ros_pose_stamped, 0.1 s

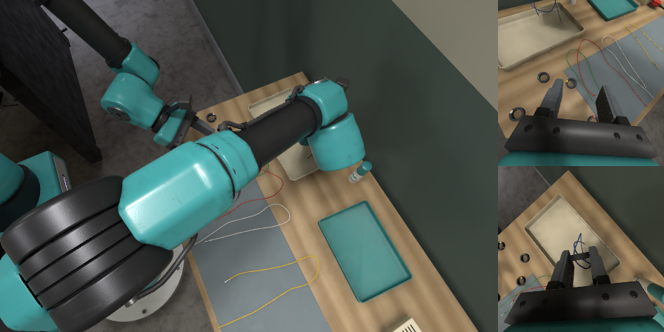R 811 -113 119, 32 53 -78, 85 -53 -2, 28. L 559 -15 95, 58 -58 -57, -70 -71 0, 56. Camera 528 -335 686, 16 34 -93, 89 -45 -1
right_pose: {position: {x: 0.8114, y: -0.1131, z: 0.1194}, orientation: {x: -0.829, y: -0.454, z: -0.283, w: 0.166}}
right_gripper: {position: 0.0278}
left_pose: {position: {x: 0.5585, y: -0.0148, z: 0.0954}, orientation: {x: 0.820, y: -0.337, z: 0.428, w: 0.178}}
left_gripper: {position: 0.0558}

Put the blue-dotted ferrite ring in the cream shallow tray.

right_pose: {position: {x: 0.8107, y: -0.0948, z: 0.0880}, orientation: {x: -0.843, y: -0.453, z: -0.253, w: 0.143}}
right_gripper: {position: 0.0000}
left_pose: {position: {x: 0.5586, y: -0.0151, z: 0.0955}, orientation: {x: 0.819, y: -0.337, z: 0.428, w: 0.178}}
